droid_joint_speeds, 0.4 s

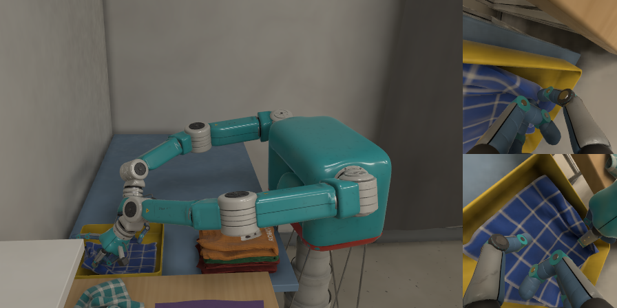R joints 85 23 -77 48 117 -54 35, 620 13 62, 10 61 -79, 99 -10 5, 33, tips 0 -23 123, -17 0 79, 0 23 123, -98 0 106. L joints 90 25 -90 52 73 -48 -65, 715 95 49, 58 -9 -81, 46 85 24, 0, tips 0 5 121, -17 0 79, 0 -9 123, -98 0 106. Torso joints 354. Base. Camera 607 1088 786, -24 -89 -38, -97 24 4

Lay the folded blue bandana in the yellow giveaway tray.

[0.00, 0.07, -0.03, 0.18, -0.05, 0.06, 0.12, 0.74, 0.000, 0.000, 0.000, 0.000, 0.000, 0.000, 0.000, 0.000, 0.000, 0.000, 0.000, 0.000, 0.00, 0.00, 0.00, 0.00, 0.00, 0.00, 0.00, 1.00, 0.000, 0.000, 0.000, 0.000, 0.000, 0.000, 0.000, 0.000, 0.000, 0.000, 0.000, 0.000, 0.000, 0.000, 0.000, 0.000]
